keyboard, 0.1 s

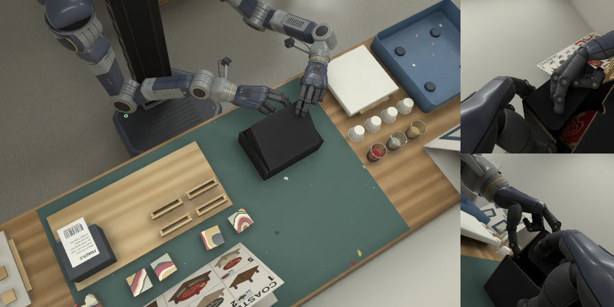R 177 1118 582, 72 67 -19, 65 -74 -17, 76, tips 15 1 124, 24 92 125, 7 92 125, -10 40 66, -22 39 60. L 249 1088 566, -20 67 -72, 18 75 64, 73, tips 15 -4 125, 24 -92 125, 6 -92 125, -10 -40 66, -21 -39 59. Base. Camera 1211, 3 93 36, 100 -3 0

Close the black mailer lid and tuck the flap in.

R> a1 f5 w2 middle -1 1 1 L> a2 f2 s3 i4 e1 l1 z7 thumb 0 2 0
